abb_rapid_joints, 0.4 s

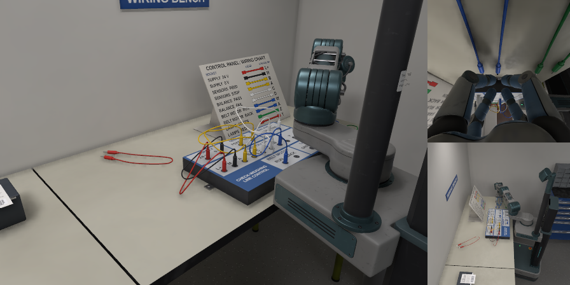R joints 2 49 70 45 47 110 108, 458 -272 873, -18 63 -75, -82 32 47, 23, tips 0 -21 157, 20 0 157, 0 21 158, -21 0 157. Torso joints 579. Base. Camera -371 663 1317, 79 -46 -41, -50 -86 0
MoveAbsJ [1.8,49.1,69.7,45.2,47.4,110.4,107.5], vmax, fine, tool0;
g_MoveTo 23.1;
Set_thumb [0.0,-21.0,157.1];
Set_index [20.4,0.0,157.2];
Set_middle [0.0,21.1,157.6];
Set_ring [-20.5,0.0,157.2];
Set_torso [579.1];
Set_base [0.0,0.0,0.0];

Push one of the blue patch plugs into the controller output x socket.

MoveAbsJ [6.0,44.6,77.0,39.8,47.2,112.4,107.4], vmax, fine, tool0;
g_MoveTo 23.4;
Set_thumb [0.0,-21.2,157.2];
Set_index [20.7,0.0,157.4];
Set_middle [0.0,20.5,157.6];
Set_ring [-20.8,0.0,157.4];
Set_base [-0.1,0.0,0.0];
